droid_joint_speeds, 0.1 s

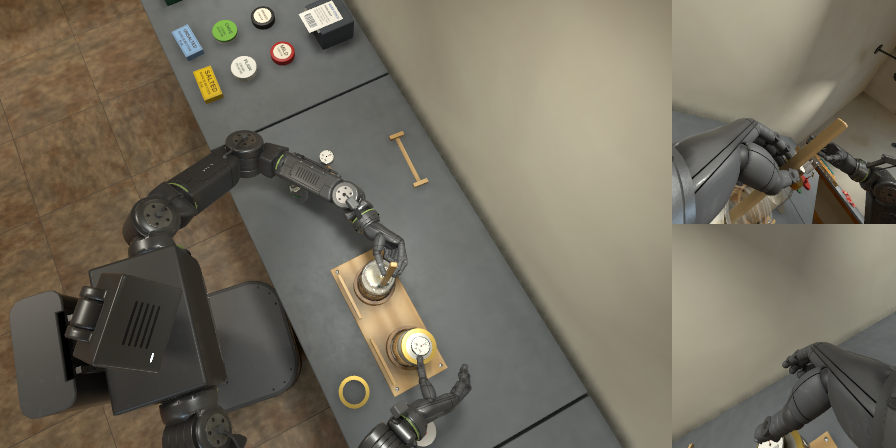R joints 31 55 -7 123 55 -63 91, 550 -240 1079, 44 78 -45, 87 -50 -2, 76, tips 13 -5 105, 18 83 105, 3 84 105, -11 84 102, -23 84 88. L joints 54 38 -58 99 136 -26 22, 521 -26 1043, -37 -93 6, -93 37 -1, 9, tips 14 -28 104, 20 -49 105, 5 -50 104, -8 -36 47, -18 -35 43. Torso joints 654. Base. Camera 353 -159 2009, 9 27 -96, 95 -31 0

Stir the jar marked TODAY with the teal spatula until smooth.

[0.00, 0.01, 0.01, -0.01, 0.02, 0.01, -0.01, 0.06, 0.000, 0.000, 0.000, 0.000, 0.000, 0.000, 0.000, 0.000, 0.000, 0.000, 0.000, 0.000, 0.000, 0.000, 0.000, -0.11, 0.45, -0.06, 0.68, 0.00, 0.29, 0.15, 1.00, 0.000, 0.000, 0.000, 0.000, 0.000, 0.000, 0.000, 0.000, 0.000, 0.000, 0.000, 0.000, 0.000, 0.000, 0.000, -0.003, 0.000, 0.000, 0.00]
